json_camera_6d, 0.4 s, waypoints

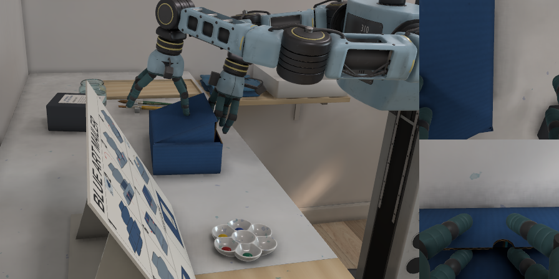R 19 -42 1184, -30 90 32, 15 38 -91, 30, tips 19 -23 131, 19 24 131, -19 26 131, -19 -25 132. L -123 -87 1124, -23 85 47, -97 -14 -21, 112, tips 18 67 131, 19 -69 130, -19 -66 131, -19 66 131. Base. Camera 486, 5 -92 -38
{"right": {"position": [0.019, -0.042, 1.184], "rotation": [0.943, 0.221, 0.249, 0.153, 0.376, -0.914], "gripper": 0.030, "thumb": [0.019, -0.023, 0.131], "index": [0.019, 0.024, 0.131], "middle": [-0.019, 0.026, 0.131], "ring": [-0.019, -0.025, 0.132]}, "left": {"position": [-0.123, -0.087, 1.124], "rotation": [0.116, 0.504, -0.856, -0.967, -0.139, -0.213], "gripper": 0.112, "thumb": [0.018, 0.067, 0.131], "index": [0.019, -0.069, 0.130], "middle": [-0.019, -0.066, 0.131], "ring": [-0.019, 0.066, 0.131]}, "base": [0.000, 0.000, 0.000]}

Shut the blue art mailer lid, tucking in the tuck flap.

{"right": {"position": [0.034, -0.069, 1.179], "rotation": [0.940, 0.231, 0.251, 0.152, 0.377, -0.914], "gripper": 0.005, "thumb": [0.019, -0.011, 0.127], "index": [0.019, 0.005, 0.125], "middle": [-0.019, 0.007, 0.125], "ring": [-0.019, -0.005, 0.125]}, "left": {"position": [-0.124, -0.083, 1.125], "rotation": [0.113, 0.508, -0.854, -0.964, -0.152, -0.217], "gripper": 0.112, "thumb": [0.018, 0.067, 0.131], "index": [0.019, -0.063, 0.132], "middle": [-0.019, -0.067, 0.131], "ring": [-0.019, 0.066, 0.132]}, "base": [0.000, 0.000, 0.000]}
